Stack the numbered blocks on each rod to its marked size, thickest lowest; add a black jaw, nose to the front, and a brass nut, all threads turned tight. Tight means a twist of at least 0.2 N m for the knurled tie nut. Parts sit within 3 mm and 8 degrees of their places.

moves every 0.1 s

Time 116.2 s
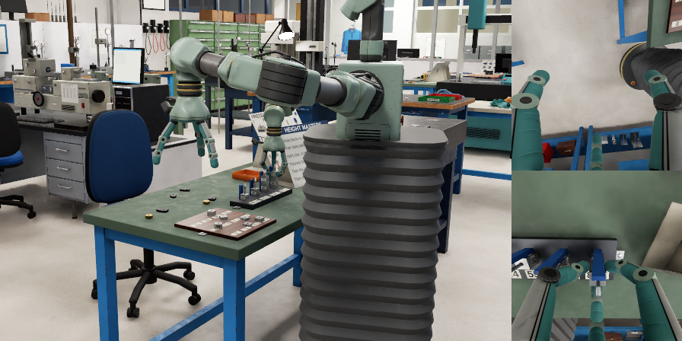C513 R519638814500600500589500546029t500479647i520512647m480512647e582547819 L459580596500600500523500597142t500582647i571459647m429459647e511531549

Rt500496500i503502500m496502500
Rt500494500i504503500m496502500
R501499500i502502500
hold
hold
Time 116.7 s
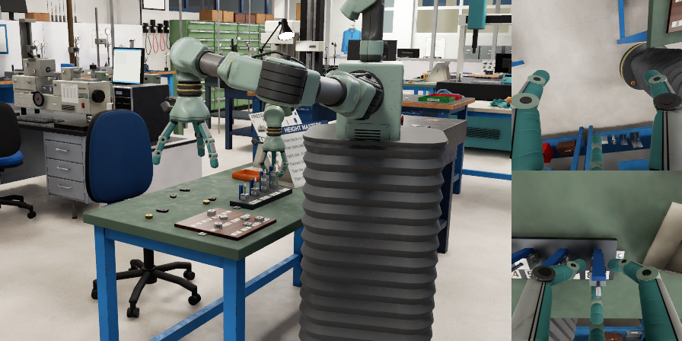C513 R519638815500600500589500546039t500473647i524514647m476514647e582547819 L459580596500600500523500597142t500582647i571459647m429459647e511531549

R501497500
R501490499e498494500 Le498499502
R501481499
R501469499
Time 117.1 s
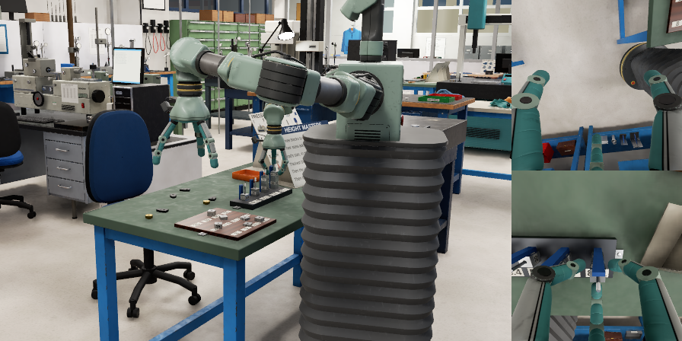C513 R519635815500600500589500546039t500473647i524514647m476514647e582546819 L459580596500600500523500597142t500582647i571459647m429459647e511531549

R500461499
R498458495
R494462489500499500500
R487472478500497500500
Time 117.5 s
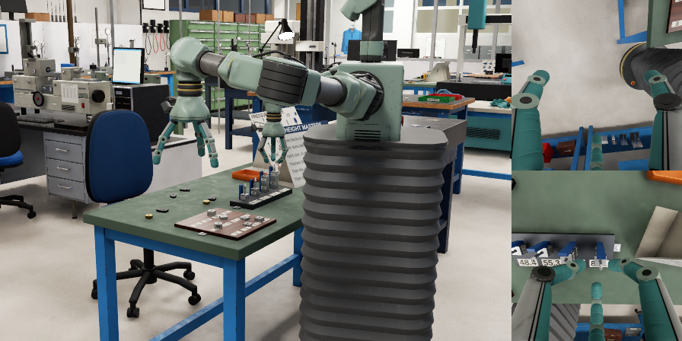C513 R518623813500600500588500547039t500473647i524514647m476514647e585543819 L459580596500600500523500597142t500582647i571459647m429459647e511531549

R480482467500496500500
R473490455500495500500
R468496446500494500500
R465499440500494500500
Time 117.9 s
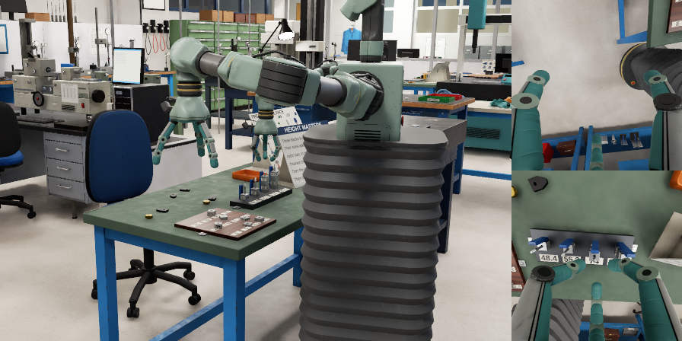C513 R508620799500600500586500552039t500473647i524514647m476514647e576541818 L459580596500600500523500597142t500582647i571459647m429459647e511531549

R463500438500494500500e440493485
R463500437499493500500
R463499437499493500500
R463500437499493500500
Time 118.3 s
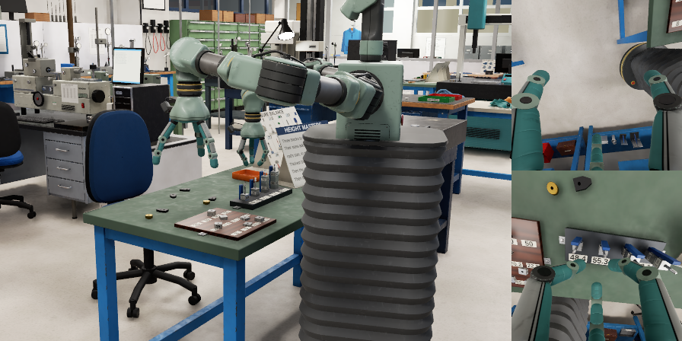C513 R496620779500600500582500558039t500473647i524514647m476514647e557539813 L459580596500600500523500597142t500582647i571459647m429459647e511531549

R463500437500493500500
R463500437500493501500
R463499437500493501500
R463499437499494501500
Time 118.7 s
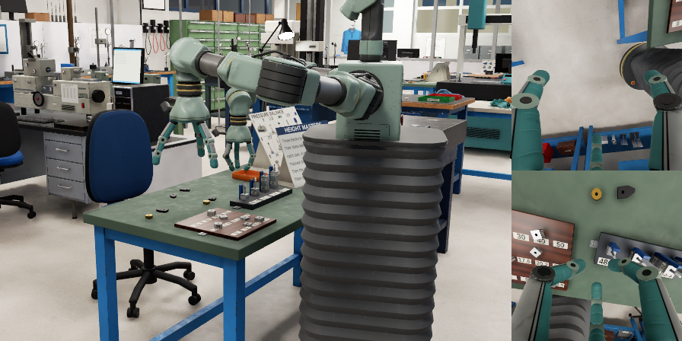C513 R484620759500600500577500564039t500473647i524514647m476514647e538539803 L459580596500600500523500597142t500582647i571459647m429459647e511531549

R463500437499494500500
R464500439499494500500
R465500441500494500500
R469502447500494501500
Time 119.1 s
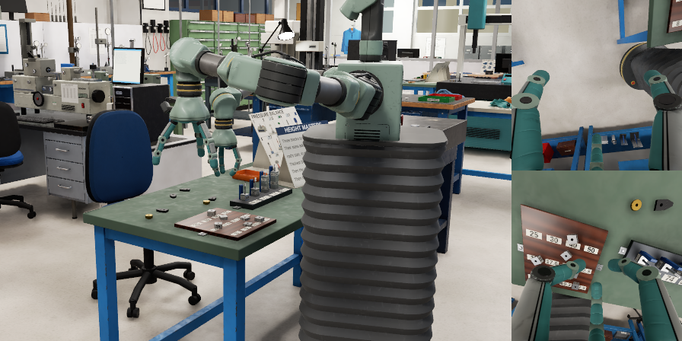C513 R471621740501600500573499569039t500473647i524514647m476514647e521541789 L459580596500600500523500597142t500582647i571459647m429459647e511531549

R473504454500495501500
R480513465500496501500
R486523476
R493533487500498501500
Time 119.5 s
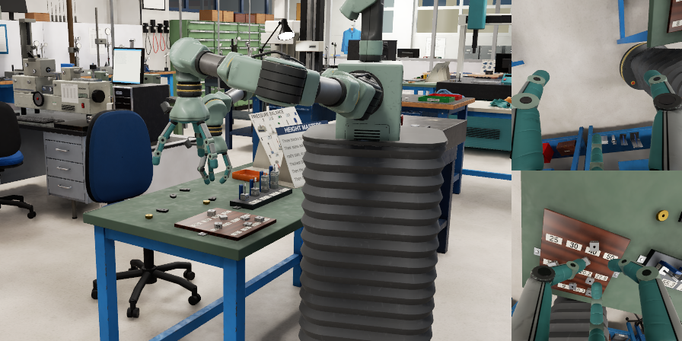C513 R464626728500600500570499572039t500473647i524514647m476514647e512544777 L459580596500600500523500597142t500582647i571459647m429459647e511531549

R497539494
R500540499
R501537500
R502530500
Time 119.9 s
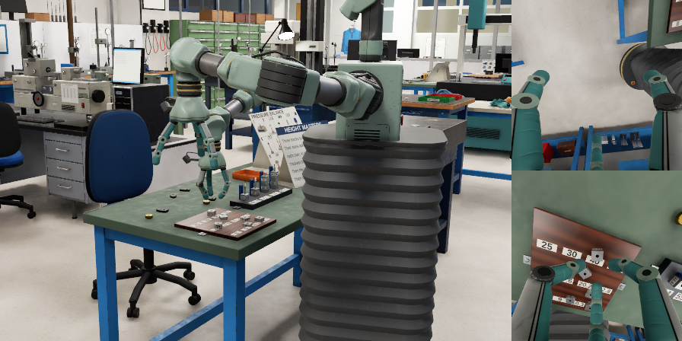C513 R464638727500600500569500572039t500473647i524514647m476514647e511552774 L459580596500600500523500597142t500582647i571459647m429459647e511531549

R502522500
R502513501
hold
hold
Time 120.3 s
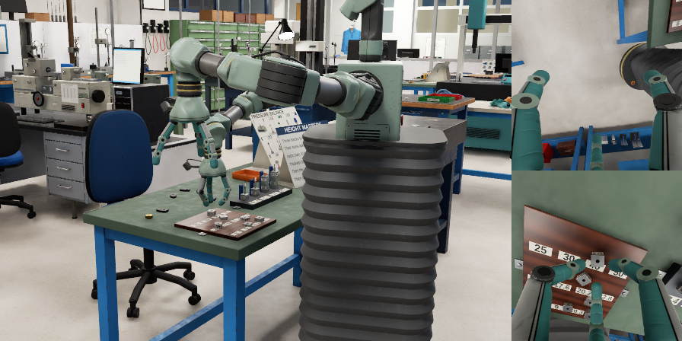C513 R464643727500600500569500572039t500473647i524514647m476514647e511556773 L459580596500600500523500597142t500582647i571459647m429459647e511531549

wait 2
R501499500
R501500501
R498505502
R495510503
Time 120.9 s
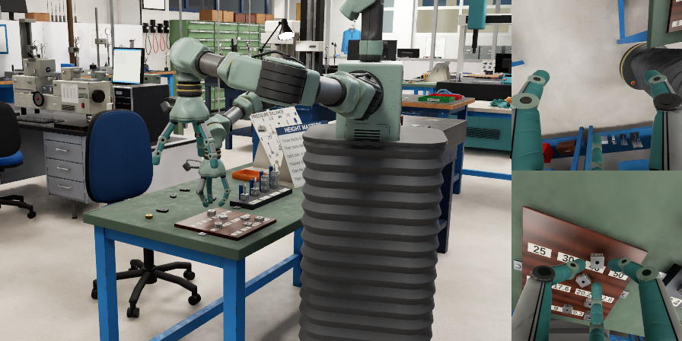C513 R463644727500600500569500572039t500473647i524514647m476514647e511557773 L459580596500600500523500597142t500582647i571459647m429459647e511531549

R494516503
R496519502
R499519502
R500516501
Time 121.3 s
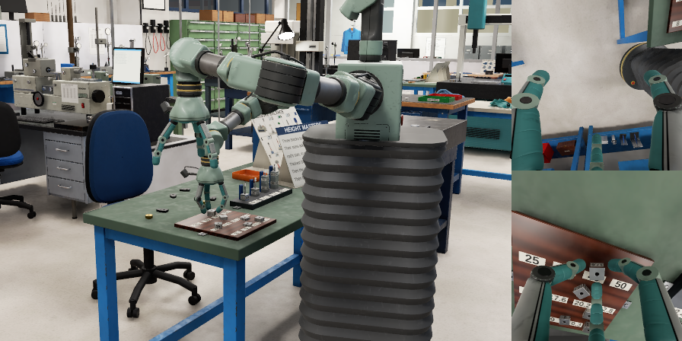C513 R462649728500600500569500572039t500473647i524514647m476514647e510561770 L459580596500600500523500597142t500582647i571459647m429459647e511531549

R501510501
hold
hold
Rt500505500i496497500m505497500
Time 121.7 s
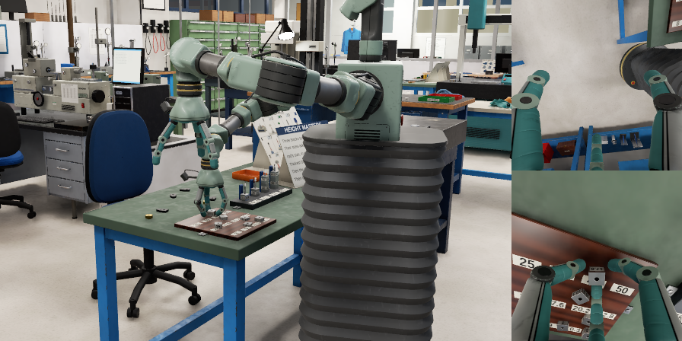C513 R462652728500600500569500572039t500473647i524514647m476514647e510563770 L459580596500600500523500597142t500582647i571459647m429459647e511531549

Ri495497500
Rt500505500i495497500m505497500
Rt500505500i495497500m506497500
Rt500505500i495497500m506497500
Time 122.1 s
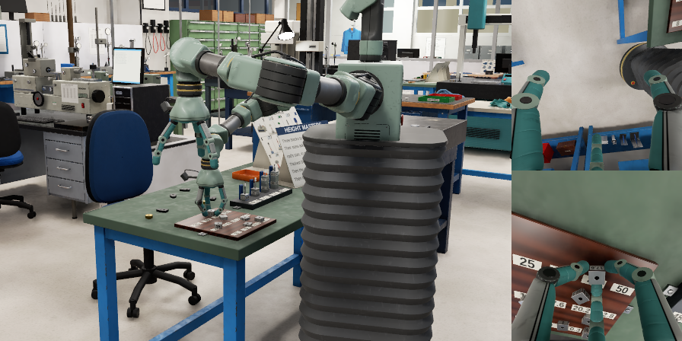C513 R462652728500600500569500572027t500479647i519511647m481511648e510563770 L459580596500600500523500597142t500582647i571459647m429459647e511531549

Rt500503500i499499500m501499500
Rt500503498i495497497m506497497
Rt500506496i490494494m510494494
Rt500507496i489494494m511494494
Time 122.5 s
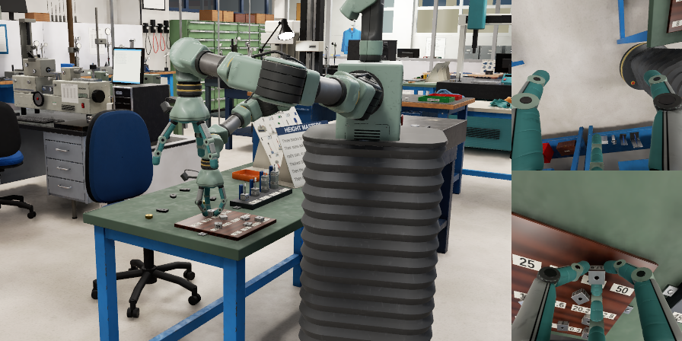C513 R462652728500600500569500572025t500479646i518510647m482510647e510563770 L459580596500600500523500597142t500582647i571459647m429459647e511531549

Ri490495495
Ri491495496m509495496
Rt500505498i494496497m506497497
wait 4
R502498502
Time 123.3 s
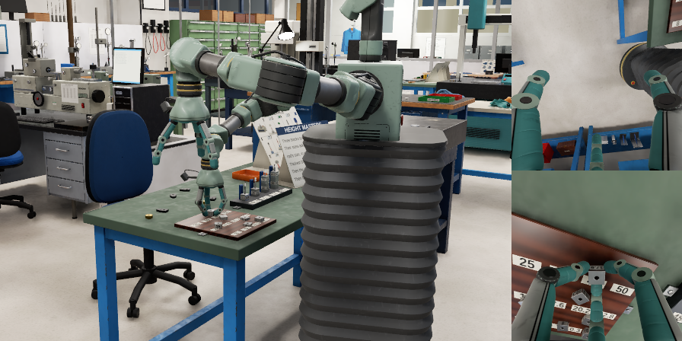C513 R462652728500600500569500572025t500479646i518510646m482510646e510563770 L459580596500600500523500597142t500582647i571459647m429459647e511531549

hold
hold
hold
hold
R502490501
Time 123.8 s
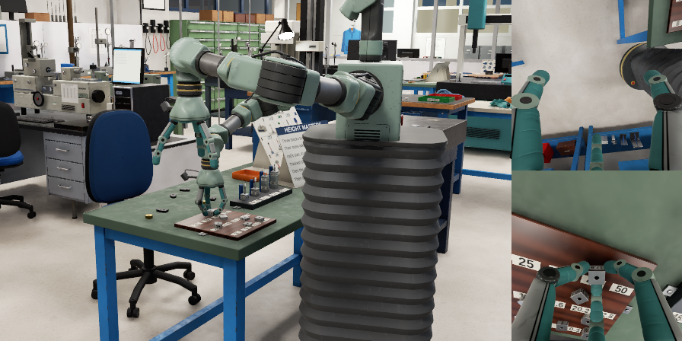C513 R462652728500600500569500572025t500479646i518510646m482510646e511563770 L459580596500600500523500597142t500582647i571459647m429459647e511531549

R502482502
R505472507499501500500
R510467514499503500500
R518468525500506500500t500506498i492495497m507496497
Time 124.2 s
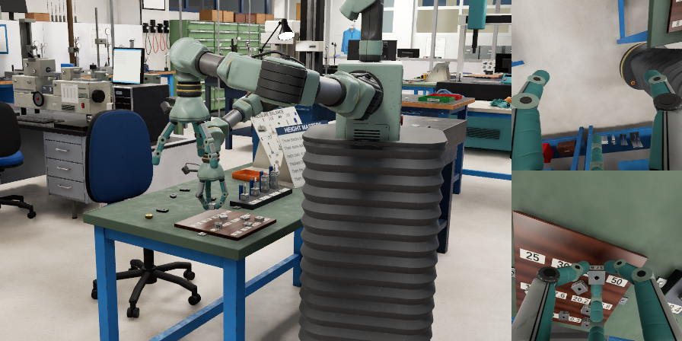C513 R463646730500600500570500572025t500479646i518510646m482510646e512558774 L459580596500600500523500597142t500582647i571459647m429459647e511531549

R525472537500509500500i491495496m508496497
R532477548500511500500t500507497i490494495m509495496
R537479555500512499500
R540480559500513499500i491494496
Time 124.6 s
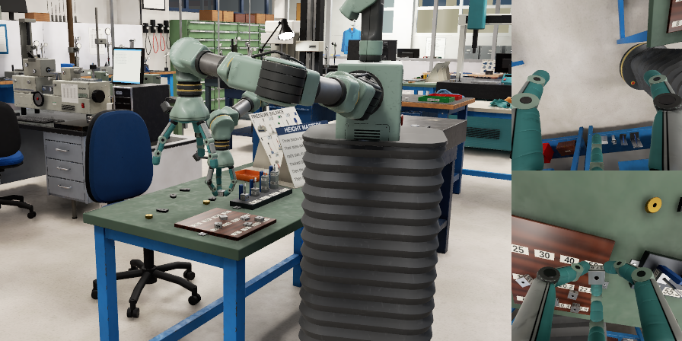C513 R471638743499600500577500564025t500480646i517510646m482510646e521552787 L459580596500600500523500597142t500582647i571459647m429459647e511531549

R540481559500514499500
R538482555500513500500
R534484550500512500500
R529487542500510500500
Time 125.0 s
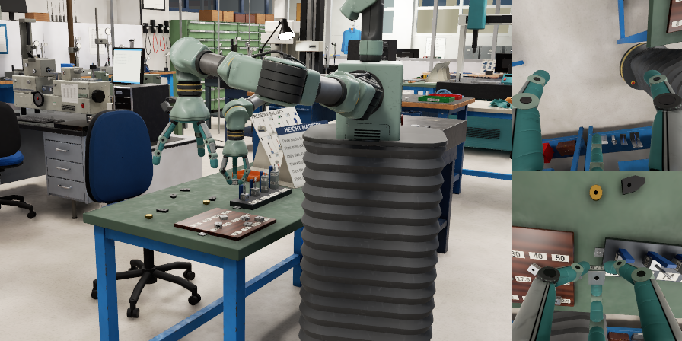C513 R483632761500600500585500552025t500480646i518510646m482510646e536547802 L459580596500600500523500597142t500582647i571459647m429459647e512531549

R524492535500508500500
R518499525500505499500
R512504516500503499500
hold
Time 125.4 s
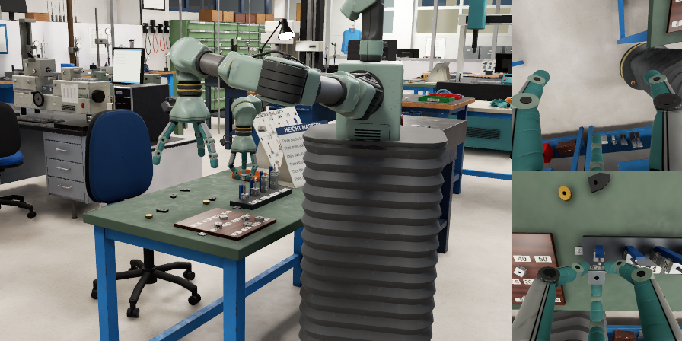C513 R490631771500600500589500546025t500480646i518510646m482510646e545547807 L459580596500600500523500597142t500582647i571459647m429459647e511531549

hold
R502500501
hold
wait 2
R501499500
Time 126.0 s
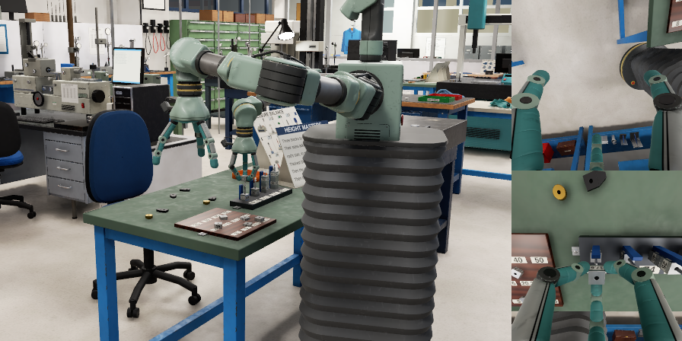C513 R490632771500600500589500545025t500480646i518510646m482510646e545547808 L459580596500600500523500597142t500582647i571459647m429459647e511531549

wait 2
R500502499500499501500e496499498
R500504498501498501500
R500506498
R500505499
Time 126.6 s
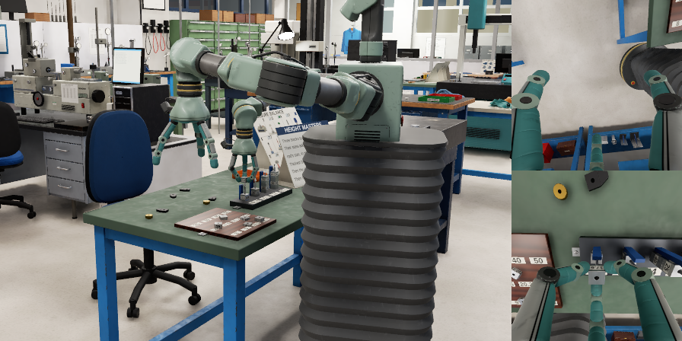C513 R490633771500600501589500547025t500480646i518510646m482510646e544547807 L459580596500600500523500597142t500582647i571459647m429459647e511531549

R501505500
R501504500
R501503500
R501502500
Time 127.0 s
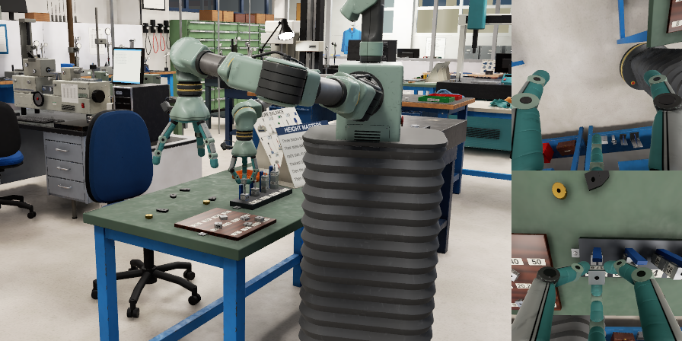C513 R490635771500600501588500547025t500480646i518510647m482510646e544548807 L459580596500600500523500597142t500582647i571459647m429459647e511531549

hold
hold
R501506500
R501514500
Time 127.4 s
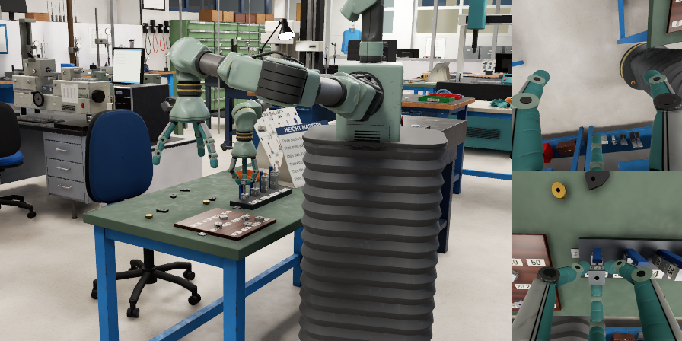C513 R490636771500600501588500547025t500480646i518510647m482510646e544548807 L459580596500600500523500597142t500582647i571459647m429459647e511531549

R501521500
R501522500
R501518500i491493495m508496497
R501513500t500505499i493494497m506497498
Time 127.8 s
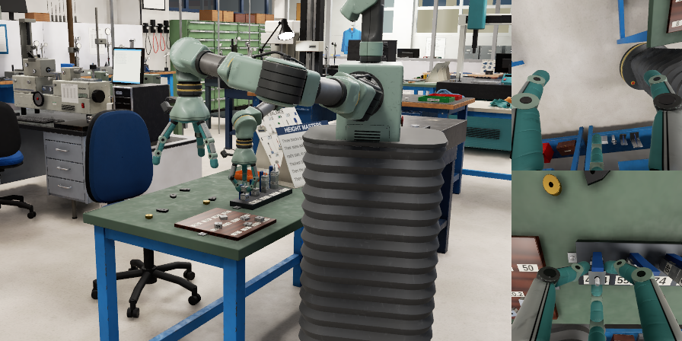C513 R490643771500600501588500547025t500480646i518510647m482510646e543552806 L459580596500600500523500597142t500582647i571459647m429459647e511531549

R501507500t500502499i498498499m502499499
Rt500499500i501501500m499500500
Rt500498500i502501500m498501500
Rt500497500i503502500m497501500
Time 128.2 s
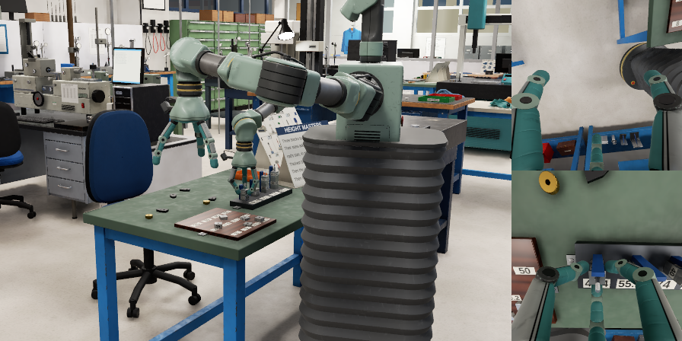C513 R490645771500600501588500547029t500478646i520512647m481512647e542554806 L459580596500600500523500597142t500582647i571459647m429459647e511531549

Rt500496500i503502500m497502500
Rt500496500i504502500m496502500
Rt500496500
hold
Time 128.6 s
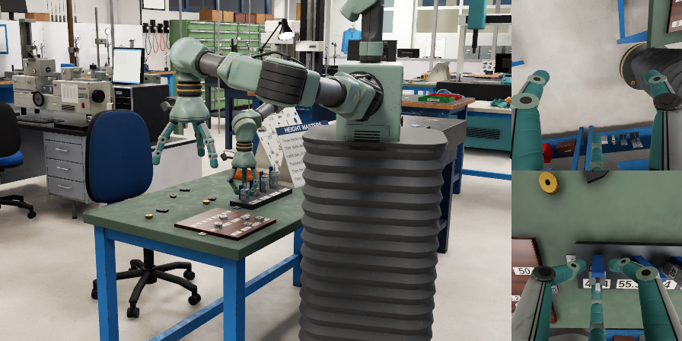C513 R490645771500600501588500547038t500473646i524514647m477514647e542554806 L459580596500600500523500597142t500582647i571459647m429459647e511531549

hold
R501498500
R501492500
R501483500
R501472500
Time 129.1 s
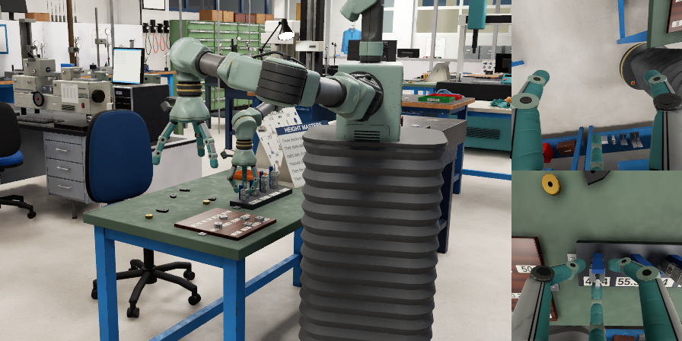C513 R490642771500600501588500547039t500472646i524514647m476514647e543553806 L459580596500600500523500597142t500582647i571459647m429459647e511531549

R501464499499500500500
R500463494499499500500
R498468488499497500500
R496478477500495499500
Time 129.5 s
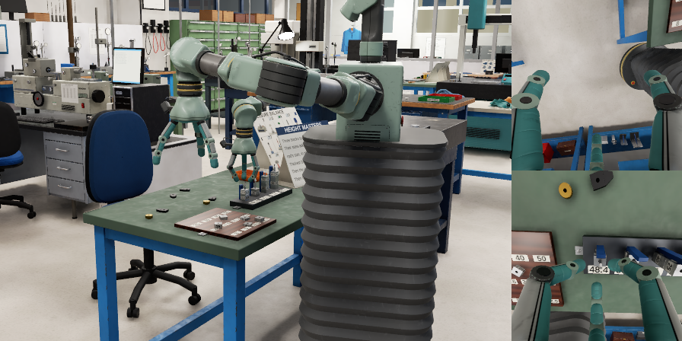C513 R489631769499600500588501548039t500472646i524514647m476514647e544547807 L459580596500600500523500597142t500582647i571459647m429459647e511531549

R493489466500493499500
R490499454500490500500
R487505445500488500500
R486508438500486500500
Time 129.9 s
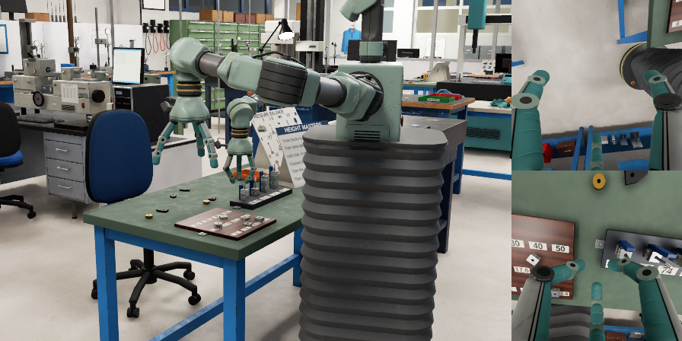C513 R486631754500600500582500558039t500472646i524514647m476514647e535546801 L459580596500600500523500597142t500582647i571459647m429459647e511531549

R486509435500486500500
R486509433500486500500
R486510433499485500500
R485510433499485500500
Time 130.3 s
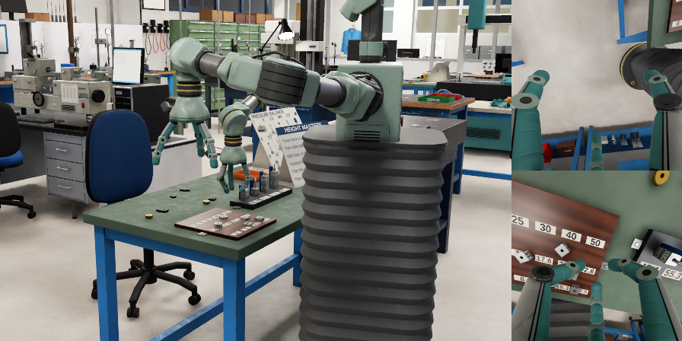C513 R480634733501600500572499570039t500472646i524514647m476514647e521549788 L459580596500600500523500597142t500582647i571459647m429459647e511531549

R485510433499485501500
R485510434500486501500
R486510436500486501500
R487508440500487501500
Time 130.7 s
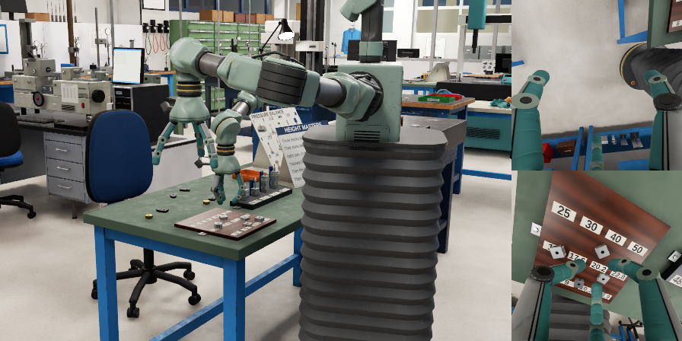C513 R476638714500600500561500579039t500472646i524514647m476514647e509553771 L459580596500600500523500597142t500582647i571459647m429459647e511531549

R489508446500488500500
R491508455499490500500
R493509464499492500500
R495510475499495501500
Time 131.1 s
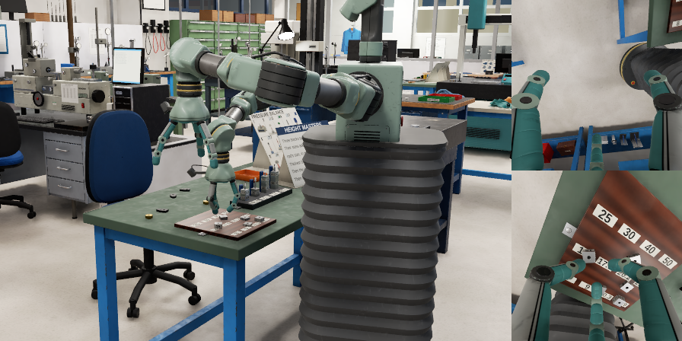C513 R472641697501600500550500586039t500472646i524514647m476514647e503556756 L459580596500600500523500597142t500582647i571459647m429459647e511531549

R498510485500497501500
R500508493
hold
hold
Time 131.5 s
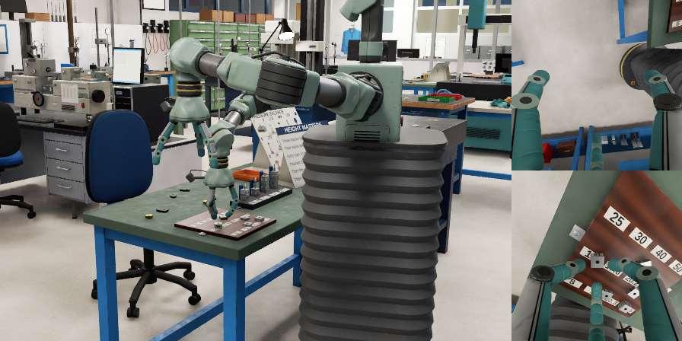C513 R471644694500600500549500587039t500472646i524514647m476514647e502558752 L459580596500600500523500597142t500582647i571459647m429459647e511531549

hold
hold
R498504502
R496509502
R495515502
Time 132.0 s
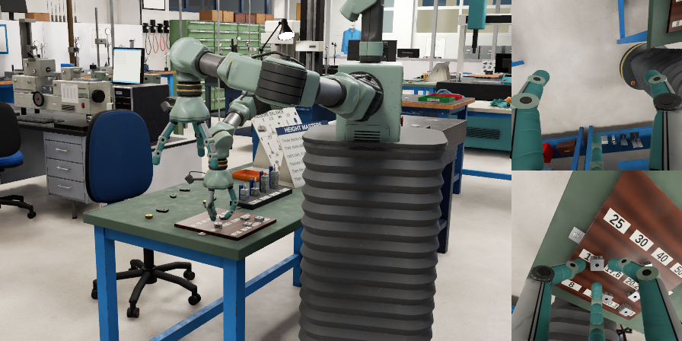C513 R470645694500600500549500587039t500472646i524514647m476514647e502559752 L459580596500600500523500597142t500582647i571459647m429459647e511531549

R497517502
R499517501
R500514501
R501509500
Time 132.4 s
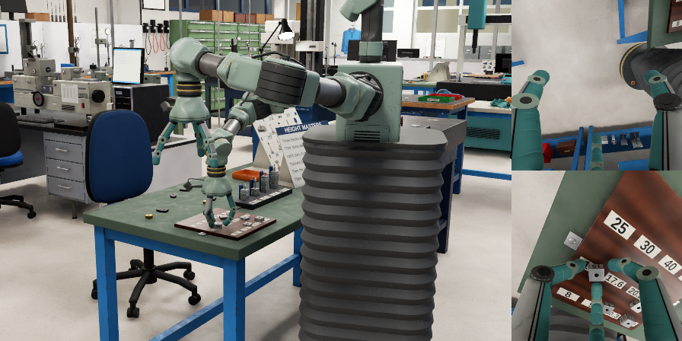C513 R469651695500600500549500587039t500472646i524514647m476514647e503563750 L459580596500600500523500597142t500582647i571459647m429459647e511531549

hold
hold
Rt500504500i496497500m504498500
Ri495497500m505497500
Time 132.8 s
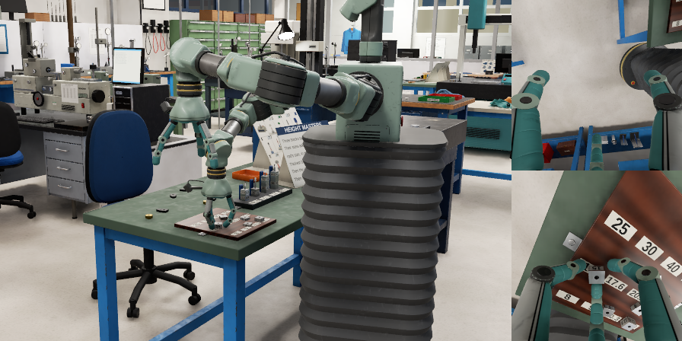C513 R469652695500600500549500587035t500474646i522513647m478513647e503564750 L459580596500600500523500597142t500582647i571459647m429459647e511531549

Rt500504500
Rt500504501i495497500m505497500
Rt500504501i495497500m505497500
Rt500505500i495497500m502499500
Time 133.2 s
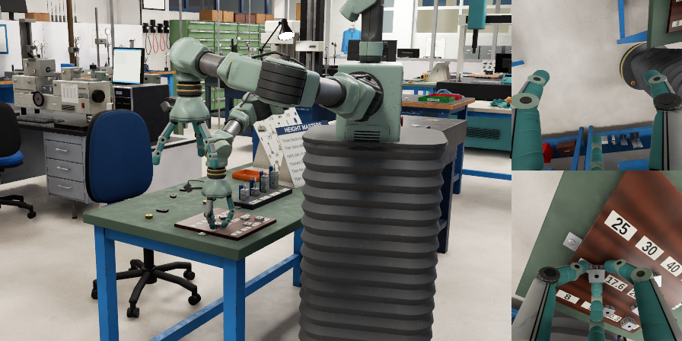C513 R469652695500600500549500587027t500478648i518510648m482511648e503564750 L459580596500600500523500597142t500582647i571459647m429459647e511531549

Rt500503498i496498498m504498498
Rt500506497i492496496m508495496
Rt500508496i490494494m511494494
Rm510494495
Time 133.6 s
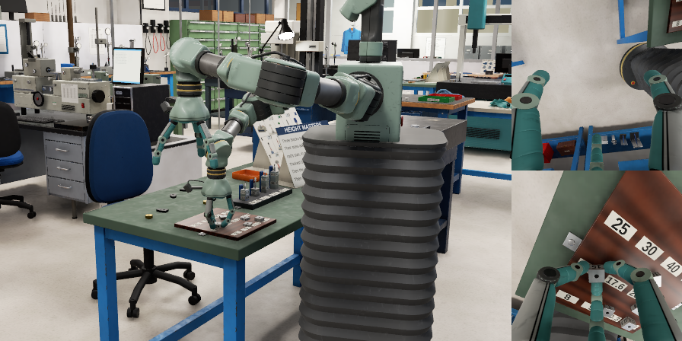C513 R469652695500600500549500587025t500479647i517510647m483510647e503564750 L459580596500600500523500597142t500582647i571459647m429459647e511531549

hold
Ri492494496m508495496
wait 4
R501498501
Ri493493496
hold
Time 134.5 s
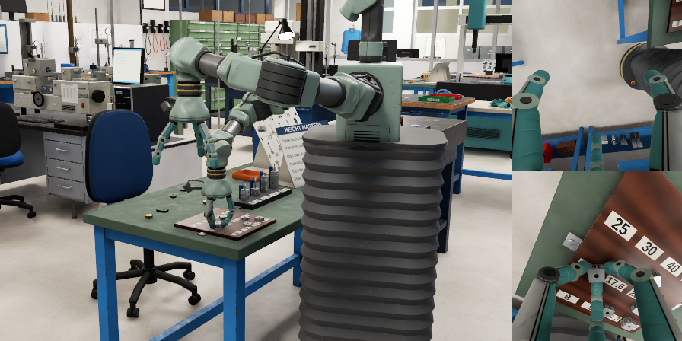C513 R469652695500600500549500587024t500479647i516510646m483510646e503564750 L459580596500600500523500597142t500582647i571459647m429459647e511531549

hold
R502490501
R502482501
R501469501i493493496m507494497
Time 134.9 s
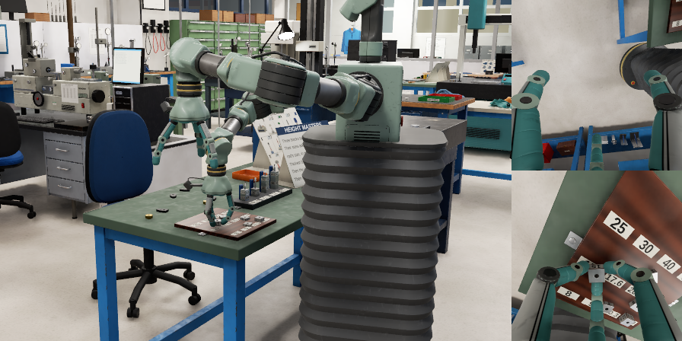C513 R469649695500600500549500587024t500479647i517510646m484510646e503563750 L459580596500600500523500597142t500582647i571459647m429459647e511531549

R501460501
R502453501
R503452503
R504457510500501500500
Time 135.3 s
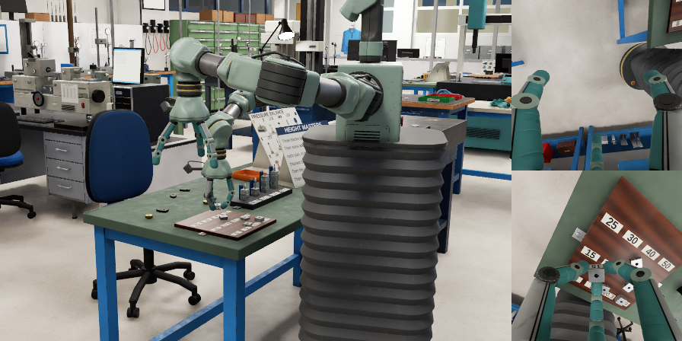C513 R469635695500600500549500587024t500479647i517510646m483509646e502553753 L459580596500600500523500597142t500582647i571459647m429459647e511531549

R507464518500503499500
R511476530500505500500
R515486542500508500500
R519493554500510500500
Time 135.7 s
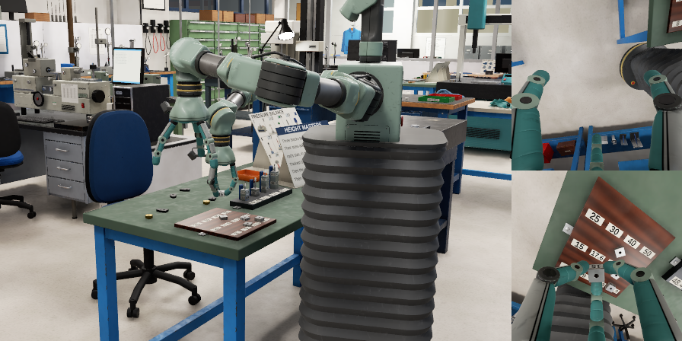C513 R472628705500600500554500584024t500479647i517510646m483509646e505547761 L459580596500600500523500597142t500582647i571459647m429459647e511531549

R522496561500511500500
R523497566500512500500
R524498567500513500500
R524498567500513499500
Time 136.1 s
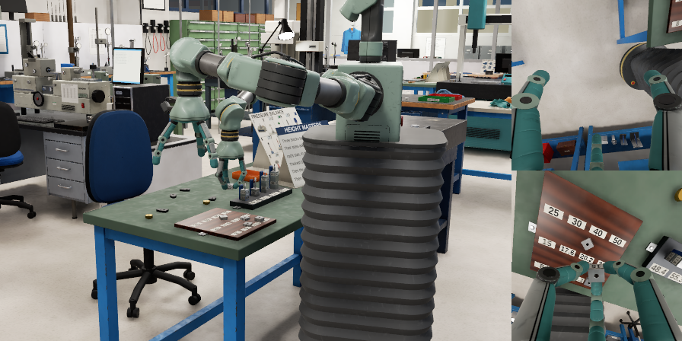C513 R479627725499600500565500576024t500479647i517510646m484509646e514545779 L459580596500600500523500597142t500582647i571459647m429459647e511531549

R524498567500513499500
R524498568500513499500
R524498568500513500500
R524498568500512500500i494492496m506495497
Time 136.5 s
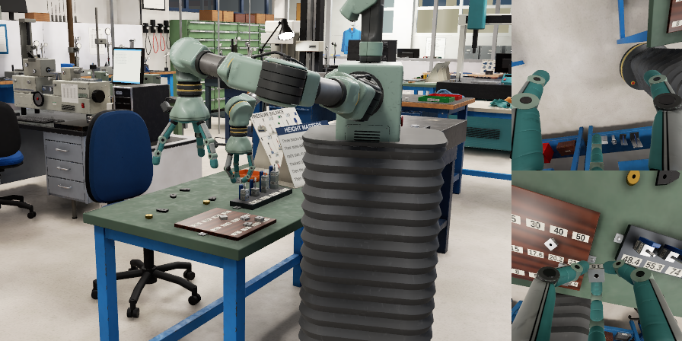C513 R486627747500600500575500566024t500479647i517510646m484509646e528544796 L459580596500600500523500597142t500582647i571459647m429459647e511531549

R524498567500512500500
R524498567500512500500
R524499566500513500500e549496530
R522499561500512500500 Le496503502
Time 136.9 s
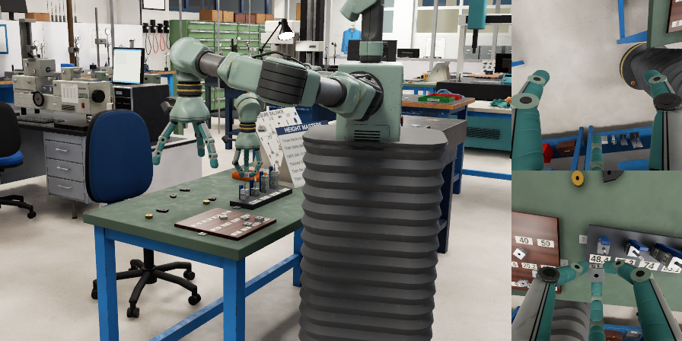C513 R494627768500600499583500555024t500478647i517509646m484509646e545544808 L459580596500600500523500597142t500582647i571459647m429459647e511531549

R520499555500511500500
R517500547501509500500
R514502538501507500500
R510505527501505500500
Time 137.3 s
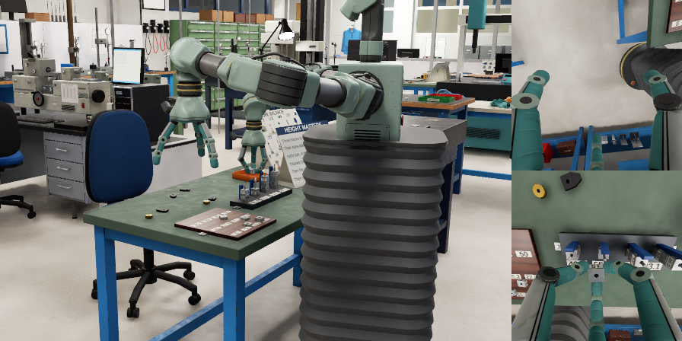C513 R499628783500600500588500547024t500478647i517509646m484509646e557543813 L459580596500600500523500597142t500582647i571459647m429459647e511532549

R507508516
R504507508
hold
hold
